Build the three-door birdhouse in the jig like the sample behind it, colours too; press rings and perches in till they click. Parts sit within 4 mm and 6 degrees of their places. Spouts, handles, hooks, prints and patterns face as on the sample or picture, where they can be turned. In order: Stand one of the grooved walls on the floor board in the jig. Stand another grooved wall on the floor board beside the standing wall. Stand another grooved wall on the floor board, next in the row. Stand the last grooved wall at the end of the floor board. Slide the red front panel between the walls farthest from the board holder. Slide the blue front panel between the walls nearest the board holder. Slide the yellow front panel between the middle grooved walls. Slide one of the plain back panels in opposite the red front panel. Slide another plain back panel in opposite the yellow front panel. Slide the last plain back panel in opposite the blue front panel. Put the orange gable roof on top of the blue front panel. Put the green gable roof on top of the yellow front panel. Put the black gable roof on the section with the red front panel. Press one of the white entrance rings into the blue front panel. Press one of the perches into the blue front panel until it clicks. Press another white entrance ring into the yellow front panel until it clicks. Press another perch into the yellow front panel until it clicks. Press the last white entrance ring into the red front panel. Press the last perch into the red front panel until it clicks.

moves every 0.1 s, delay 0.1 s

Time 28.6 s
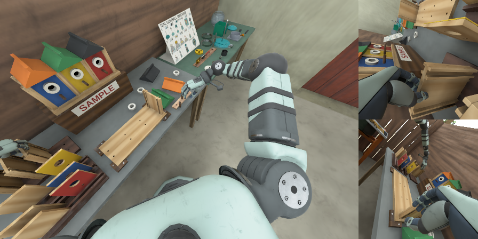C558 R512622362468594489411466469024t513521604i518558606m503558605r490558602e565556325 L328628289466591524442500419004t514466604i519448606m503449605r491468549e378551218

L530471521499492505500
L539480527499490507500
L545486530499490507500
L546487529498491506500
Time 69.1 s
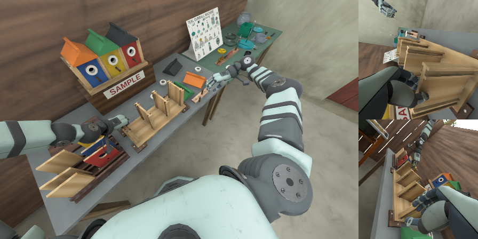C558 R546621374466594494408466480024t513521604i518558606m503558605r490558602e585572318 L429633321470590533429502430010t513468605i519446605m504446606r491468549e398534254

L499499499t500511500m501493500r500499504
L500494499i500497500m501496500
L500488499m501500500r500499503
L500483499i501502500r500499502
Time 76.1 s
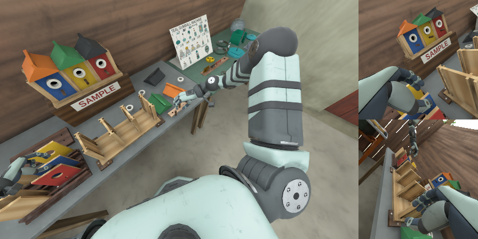C558 R502627347466594496407466485024t513521604i518558606m503558605r490558602e555540320 L365627274527588538556518419028t513481605i520441605m505440606r491466555e388531221

L484504478489490490500
L487506481491491492500
L492510488495494495500
L496512494498497497500
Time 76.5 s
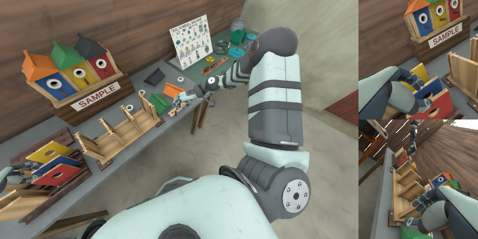C558 R502627347466594496407466485024t513521604i518558606m503558605r490558602e555540320 L360629266533589531567501425028t513481605i520441605m505440606r491466555e389530223

hold
hold
hold
hold
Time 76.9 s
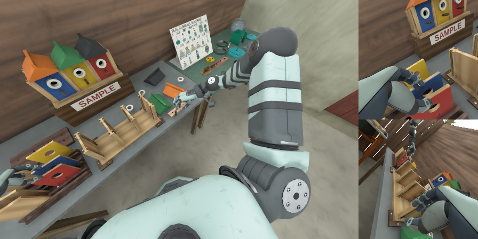C558 R502627347466594496407466485024t513521604i518558606m503558605r490558602e555540320 L359631266534589531567500426028t513481605i520441605m505440606r491466555e388532223

hold
L501501499
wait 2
L502506499499501500500
L502512498499502500500
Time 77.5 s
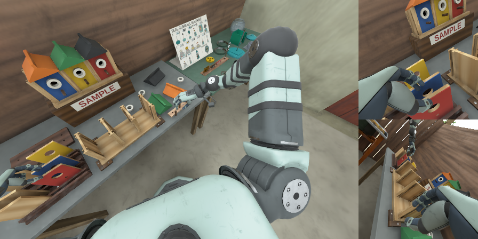C558 R502627347466594496407466485024t513521604i518558606m503558605r490558602e555540320 L359632265534589530567500426028t513481605i520441605m505440606r491466555e388532223

L501517498
L501519499500501500500
L501517499
L501512499
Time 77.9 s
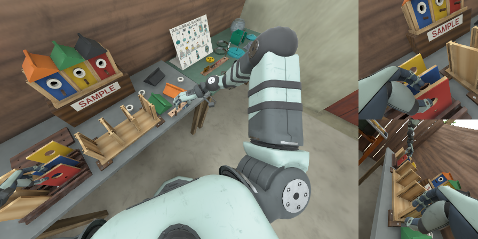C558 R502627347466594496407466485024t513521604i518558606m503558605r490558602e555540320 L360639265535589529565499424028t513481605i520441605m505440606r491466555e384537222

L501506499
hold
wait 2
Lt499492501i499504501m498504501r500501496
Lt499489499i499505500m498507499
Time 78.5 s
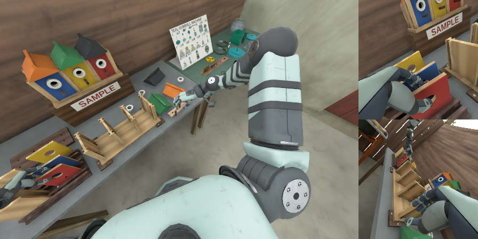C558 R502627347466594496407466485024t513521604i518558606m503558605r490558602e555540320 L360640265535589529565499424028t513481605i520441605m505440606r491466555e384539222

Lt500487499i499506500m499507499
Lt502486497i499507498m500508497r500501497
Lt502489498i499507499m500507498
Lt502490497i499507498m500507497
